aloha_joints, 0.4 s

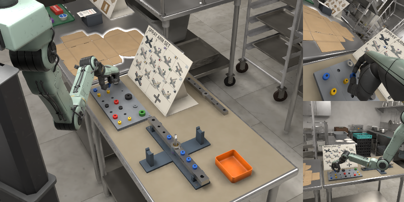R joints -23 14 86 -19 -63 29, 665 198 57, 8 0 -100, 100 -6 8, 4, tips 22 39 128, 26 72 130, 8 53 79, -13 49 71. Torso joints 781. Base. Camera -636 -864 1265, 66 42 -62, 50 -86 -4
[-0.396, 0.252, 1.500, -0.329, -1.100, 0.504, 0.04, 0.022, 0.039, 0.128, 0.026, 0.072, 0.130, 0.008, 0.053, 0.079, -0.013, 0.049, 0.071, 0.781, 0.000, 0.000, 0.000]

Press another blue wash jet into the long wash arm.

[-0.233, 0.105, 1.753, -0.207, -1.164, 0.302, 0.00, 0.024, 0.053, 0.122, 0.027, 0.058, 0.123, 0.008, 0.053, 0.076, -0.013, 0.050, 0.068, 0.781, 0.000, 0.000, 0.000]
